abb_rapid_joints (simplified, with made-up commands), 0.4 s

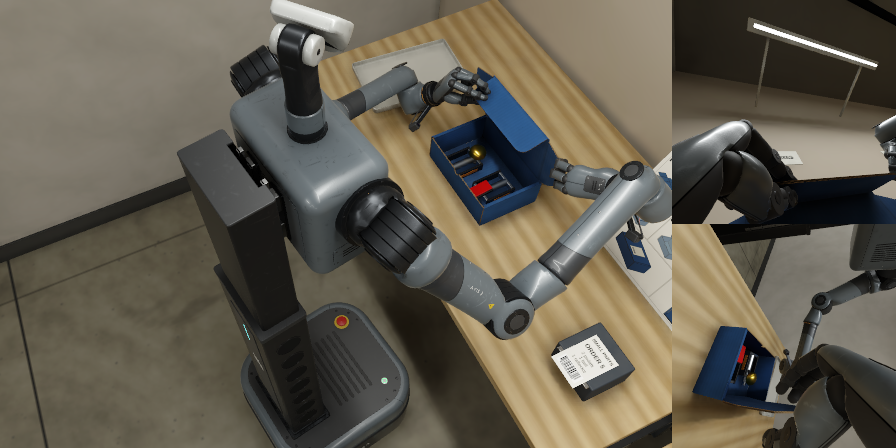R joints 25 31 2 91 92 -98 -128, 588 -197 1030, 53 55 -64, -72 69 0, 40, tips 17 18 123, 26 75 125, 6 75 124, -15 76 121. L joints 17 11 9 63 142 -82 -113, 587 111 1026, 49 -87 7, 8 -3 -100, 0, tips 16 -37 123, 24 -50 125, 6 -54 123, -14 -43 57. Torso joints 754. Base. Camera -284 -660 2219, 27 47 -84, 83 -55 -5
T_ROB_R: MoveAbsJ [25.1,31.0,2.1,91.0,91.9,-98.2,-127.9], v10, fine, tool0;
T_ROB_R: g_MoveTo 40.0;
T_ROB_R: Set_thumb [17.0,18.5,123.4];
T_ROB_R: Set_index [26.1,74.6,124.5];
T_ROB_R: Set_middle [5.6,75.3,124.5];
T_ROB_R: Set_ring [-15.2,75.6,120.8];
T_ROB_L: MoveAbsJ [17.1,10.6,9.4,63.0,141.7,-82.2,-113.0], v10, fine, tool0;
T_ROB_L: g_MoveTo 0.0;
T_ROB_L: Set_thumb [15.7,-36.8,123.3];
T_ROB_L: Set_index [23.7,-50.1,124.7];
T_ROB_L: Set_middle [5.6,-53.5,123.4];
T_ROB_L: Set_ring [-13.5,-42.8,56.8];
Set_torso [754.1];
Set_base [0.0,0.0,0.0];

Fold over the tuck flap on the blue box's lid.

T_ROB_R: MoveAbsJ [25.3,31.0,2.0,90.8,91.9,-98.2,-128.0], v10, fine, tool0;
T_ROB_R: g_MoveTo 40.2;
T_ROB_R: Set_thumb [17.1,18.0,123.4];
T_ROB_R: Set_index [26.1,74.1,124.8];
T_ROB_R: Set_middle [5.6,75.4,124.4];
T_ROB_R: Set_ring [-15.6,75.4,120.8];
T_ROB_L: MoveAbsJ [25.9,9.9,13.2,46.0,140.6,-94.7,-121.6], v200, fine, tool0;
T_ROB_L: Set_thumb [18.7,-50.7,118.2];
T_ROB_L: Set_index [23.7,-45.2,122.7];
T_ROB_L: Set_middle [5.6,-44.3,118.3];
T_ROB_L: Set_ring [-13.4,-42.4,56.7];
